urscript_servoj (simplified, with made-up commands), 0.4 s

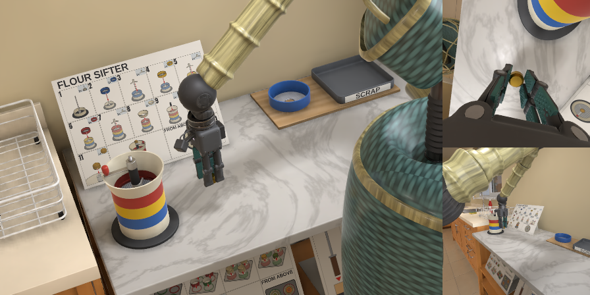R joints 132 30 33 115 -64 -50 -4, 664 -164 112, 0 0 -100, 88 -47 0, 27. Torso joints 628. Camera -258 927 1208, 51 -63 -58, -82 -56 -11
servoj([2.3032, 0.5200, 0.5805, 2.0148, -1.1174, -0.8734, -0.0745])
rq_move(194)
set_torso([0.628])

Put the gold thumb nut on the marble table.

servoj([2.2393, 0.4873, 0.4810, 2.0434, -1.2183, -0.7234, 0.1541])
rq_move(206)
set_torso([0.629])
